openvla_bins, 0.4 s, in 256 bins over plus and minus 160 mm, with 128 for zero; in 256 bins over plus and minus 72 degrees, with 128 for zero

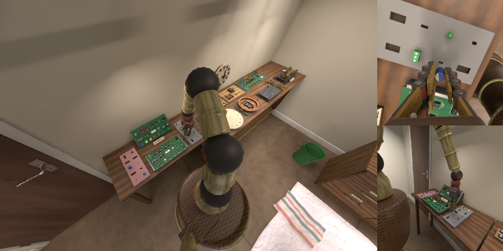R -7 67 1054, -1 59 81, 85 42 -30, 15. Base. Camera 959, 0 -59 -81

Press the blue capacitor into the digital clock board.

112 136 110 128 88 73 17 128 128 128
